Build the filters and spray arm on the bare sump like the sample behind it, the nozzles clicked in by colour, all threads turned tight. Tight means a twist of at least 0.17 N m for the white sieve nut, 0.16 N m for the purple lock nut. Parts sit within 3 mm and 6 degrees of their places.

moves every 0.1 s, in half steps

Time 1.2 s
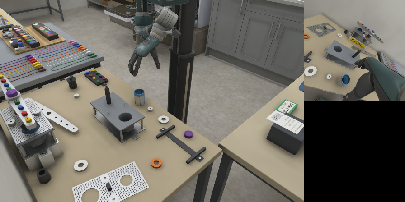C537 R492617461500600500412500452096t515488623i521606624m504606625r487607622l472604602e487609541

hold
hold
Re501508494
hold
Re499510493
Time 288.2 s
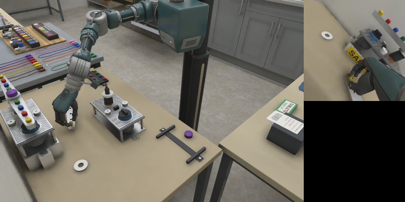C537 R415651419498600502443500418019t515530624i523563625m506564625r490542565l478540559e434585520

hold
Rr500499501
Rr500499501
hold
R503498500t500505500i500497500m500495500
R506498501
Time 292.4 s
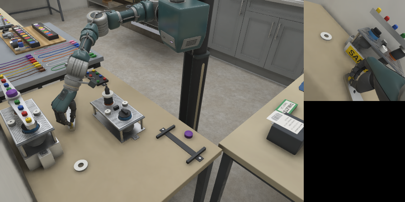C537 R414652419500600500443499418003t515537624i524555625m506554625r490542559l479540554e434587521

hold
hold
R507538505
R509542505
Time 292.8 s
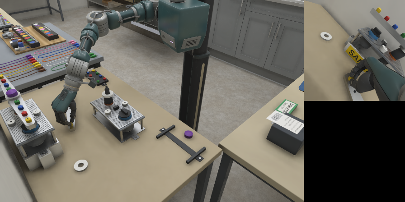C537 R414653419500600499443499418003t515537624i524555625m507555625r490542559l479540554e434587521

hold
R507536505
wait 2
R507514502
R506494498
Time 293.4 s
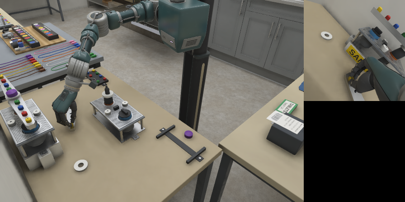C537 R414653420500600500443500418003t515537624i524555625m507555625r490542559l479540554e434587521

R506492498
hold
Rt501504500
R503496500
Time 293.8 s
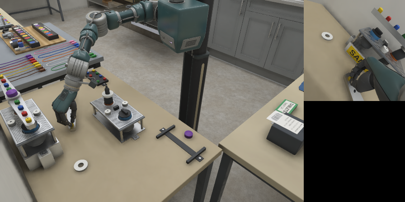C537 R415652419500600501443501418001t515539624i523555625m507554625r490542559l479540554e434587521

R501496502t500501500m499498500
R503488510500498500500t500500499i501500500m500501500e495486509
R507480525500494500500t500498499i500501500m500503501
R512482554500486500500t500496500i500504500m501506500r500500501l500500501
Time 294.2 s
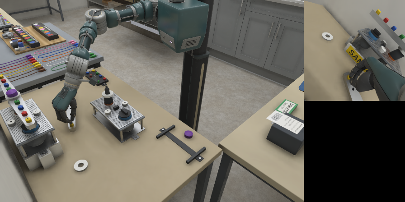C537 R415650421500600501444501417000t515540623i524555625m506553625r490542559l479540554e432584523

R519494582500480500500t500490501i500509501m500511501r500498503l500500502
R521498601500476500500t500489501i500511500m500511500r500499505l500500503
R524500604500474500500i500508500r500499505l500500503e468488605
R525500605500474497500r500500502
